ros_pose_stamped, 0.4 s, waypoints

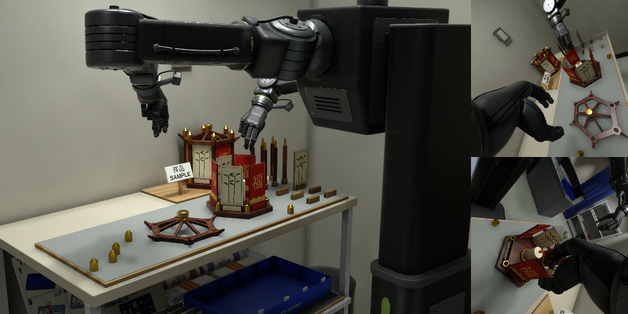R 574 -94 183, 22 16 -96, -61 80 -1, 22, tips 12 22 104, 20 56 105, 5 57 105, -8 34 55, -18 33 50. L 450 275 284, 0 -1 -100, -76 65 0, 43, tips 12 -11 104, 20 -67 105, 6 -67 105, -8 -34 55, -18 -33 50. Base. Camera -704 883 507, 79 -57 -22, -58 -81 0
right_pose: {position: {x: 0.5740, y: -0.0942, z: 0.1835}, orientation: {x: -0.317, y: 0.938, z: 0.042, w: 0.132}}
right_gripper: {position: 0.0220}
right_thumb: {thumb_x: 0.0121, thumb_y: 0.0220, thumb_z: 0.1043}
right_index: {index_x: 0.0199, index_y: 0.0564, index_z: 0.1053}
right_middle: {middle_x: 0.0054, middle_y: 0.0568, middle_z: 0.1052}
right_ring: {ring_x: -0.0083, ring_y: 0.0338, ring_z: 0.0553}
right_little: {little_x: -0.0182, little_y: 0.0328, little_z: 0.0500}
left_pose: {position: {x: 0.4497, y: 0.2751, z: 0.2845}, orientation: {x: 0.416, y: -0.909, z: 0.003, w: 0.000}}
left_gripper: {position: 0.0434}
left_thumb: {thumb_x: 0.0122, thumb_y: -0.0113, thumb_z: 0.1042}
left_index: {index_x: 0.0197, index_y: -0.0673, index_z: 0.1053}
left_middle: {middle_x: 0.0055, middle_y: -0.0674, middle_z: 0.1048}
left_ring: {ring_x: -0.0082, ring_y: -0.0338, ring_z: 0.0554}
left_little: {little_x: -0.0181, little_y: -0.0326, little_z: 0.0501}
base: {forward: 0.0000, left: 0.0000, turn_left: 0.000}

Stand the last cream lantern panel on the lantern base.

right_pose: {position: {x: 0.5723, y: -0.1437, z: 0.1949}, orientation: {x: -0.085, y: 0.995, z: 0.002, w: 0.048}}
right_gripper: {position: 0.0219}
right_thumb: {thumb_x: 0.0122, thumb_y: 0.0219, thumb_z: 0.1043}
right_index: {index_x: 0.0200, index_y: 0.0564, index_z: 0.1053}
right_middle: {middle_x: 0.0054, middle_y: 0.0568, middle_z: 0.1050}
right_ring: {ring_x: -0.0083, ring_y: 0.0340, ring_z: 0.0561}
right_little: {little_x: -0.0180, little_y: 0.0321, little_z: 0.0498}
left_pose: {position: {x: 0.4497, y: 0.2749, z: 0.2845}, orientation: {x: 0.416, y: -0.909, z: 0.002, w: 0.000}}
left_gripper: {position: 0.0432}
left_thumb: {thumb_x: 0.0126, thumb_y: -0.0117, thumb_z: 0.1041}
left_index: {index_x: 0.0196, index_y: -0.0674, index_z: 0.1053}
left_ring: {ring_x: -0.0082, ring_y: -0.0338, ring_z: 0.0555}
left_little: {little_x: -0.0179, little_y: -0.0326, little_z: 0.0502}
base: {forward: 0.0001, left: 0.0000, turn_left: 0.000}
